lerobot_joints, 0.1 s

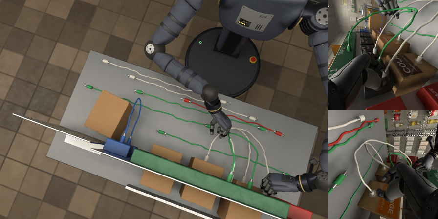R joints 57 26 -72 104 32 -48 -25, 577 37 121, 73 -1 -68, 1 100 0, 14, tips 16 26 124, 15 67 125, 7 43 74, -10 40 66, -21 39 60. L joints 76 38 -55 52 106 -68 -109, 739 272 243, 66 -10 -74, 15 99 0, 4, tips 18 -34 123, 16 -60 125, 7 -46 63, -10 -43 55, -22 -42 51. Torso joints 608. Base. Camera 733 -136 1345, -15 -7 -99, -34 94 -2
{"right_j1.pos": 56.7, "right_j2.pos": 25.7, "right_j3.pos": -71.8, "right_j4.pos": 103.9, "right_j5.pos": 31.9, "right_j6.pos": -48.5, "right_j7.pos": -25.2, "right_grip.pos": 15, "right_thumb_x.pos": 15.6, "right_thumb_y.pos": 26.5, "right_thumb_z.pos": 124.0, "right_index_x.pos": 15.1, "right_index_y.pos": 67.4, "right_index_z.pos": 125.0, "right_middle_x.pos": 6.6, "right_middle_y.pos": 43.4, "right_middle_z.pos": 74.1, "right_ring_x.pos": -9.8, "right_ring_y.pos": 40.1, "right_ring_z.pos": 66.0, "right_little_x.pos": -21.0, "right_little_y.pos": 39.3, "right_little_z.pos": 59.7, "left_j1.pos": 76.2, "left_j2.pos": 38.0, "left_j3.pos": -55.1, "left_j4.pos": 51.9, "left_j5.pos": 105.8, "left_j6.pos": -68.0, "left_j7.pos": -109.0, "left_grip.pos": 4, "left_thumb_x.pos": 18.2, "left_thumb_y.pos": -34.1, "left_thumb_z.pos": 123.2, "left_index_x.pos": 15.9, "left_index_y.pos": -59.9, "left_index_z.pos": 124.7, "left_middle_x.pos": 7.0, "left_middle_y.pos": -45.6, "left_middle_z.pos": 62.8, "left_ring_x.pos": -10.3, "left_ring_y.pos": -43.3, "left_ring_z.pos": 55.3, "left_little_x.pos": -21.9, "left_little_y.pos": -41.9, "left_little_z.pos": 50.5, "t1.pos": 608.0, "forward.pos": 0.0, "left.pos": 0.0, "turn_left.pos": 0.0}

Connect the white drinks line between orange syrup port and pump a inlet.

{"right_j1.pos": 56.8, "right_j2.pos": 25.6, "right_j3.pos": -71.9, "right_j4.pos": 103.3, "right_j5.pos": 32.4, "right_j6.pos": -48.1, "right_j7.pos": -25.5, "right_grip.pos": 14, "right_thumb_x.pos": 15.7, "right_thumb_y.pos": 26.5, "right_thumb_z.pos": 124.0, "right_index_x.pos": 15.6, "right_index_y.pos": 67.0, "right_index_z.pos": 125.0, "right_middle_x.pos": 6.6, "right_middle_y.pos": 43.3, "right_middle_z.pos": 74.1, "right_ring_x.pos": -9.9, "right_ring_y.pos": 40.2, "right_ring_z.pos": 65.3, "right_little_x.pos": -21.6, "right_little_y.pos": 39.3, "right_little_z.pos": 59.3, "left_j1.pos": 77.2, "left_j2.pos": 35.8, "left_j3.pos": -55.0, "left_j4.pos": 47.5, "left_j5.pos": 105.7, "left_j6.pos": -68.5, "left_j7.pos": -111.7, "left_grip.pos": 0, "left_thumb_x.pos": 17.5, "left_thumb_y.pos": -61.3, "left_thumb_z.pos": 111.1, "left_index_x.pos": 21.1, "left_index_y.pos": -30.9, "left_index_z.pos": 110.2, "left_middle_x.pos": 6.9, "left_middle_y.pos": -45.1, "left_middle_z.pos": 62.4, "left_ring_x.pos": -10.4, "left_ring_y.pos": -43.5, "left_ring_z.pos": 54.9, "left_little_x.pos": -21.2, "left_little_y.pos": -41.0, "left_little_z.pos": 51.3, "t1.pos": 608.0, "forward.pos": 0.2, "left.pos": 0.0, "turn_left.pos": 0.0}
